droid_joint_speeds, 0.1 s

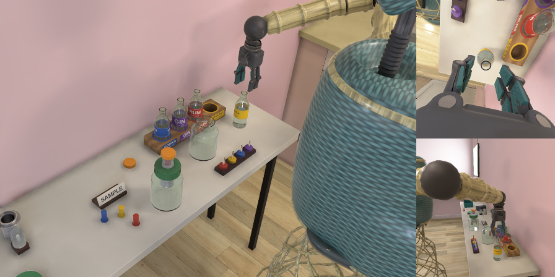R joints 120 77 46 123 87 73 -34, 566 -430 211, 1 0 -100, 98 -20 1, 54. Torso joints 800. Base. Camera -39 1032 1197, 35 -69 -63, -85 -51 8

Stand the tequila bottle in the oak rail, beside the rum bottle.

[-0.05, -0.03, -0.03, -0.02, -0.03, -0.06, 0.01, 0.52, -0.001, 0.000, 0.000, 0.00]
